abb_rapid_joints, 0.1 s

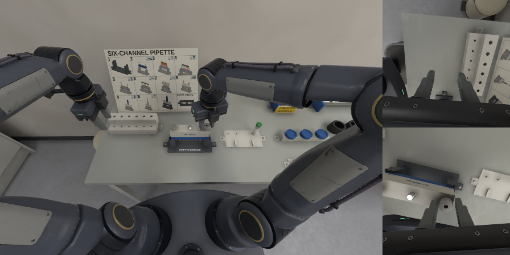R joints -18 16 12 108 -22 69 -153, 371 -98 935, 0 0 -100, 23 -97 0, 32. L joints 33 8 40 100 -25 78 -81, 396 265 977, 0 0 -100, 100 -9 0, 42. Torso joints 405. Base. Head -6 55. Camera 43 -6 1408, 56 -6 -82, -10 -100 0
T_ROB_R: MoveAbsJ [-17.7,15.7,12.3,107.7,-22.0,68.7,-153.5], vmax, fine, tool0;
T_ROB_R: g_MoveTo 31.7;
T_ROB_L: MoveAbsJ [32.5,7.7,40.5,99.7,-25.2,78.5,-81.4], vmax, fine, tool0;
T_ROB_L: g_MoveTo 42.3;
Set_torso [405.2];
Set_base [0.0,0.0,0.0];
Set_head [-5.6,55.3];

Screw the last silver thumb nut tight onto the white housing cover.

T_ROB_R: MoveAbsJ [-17.5,15.9,12.6,107.6,-22.2,69.1,-156.0], vmax, fine, tool0;
T_ROB_R: g_MoveTo 18.7;
T_ROB_L: g_MoveTo 42.8;
Set_base [0.1,-0.1,0.0];
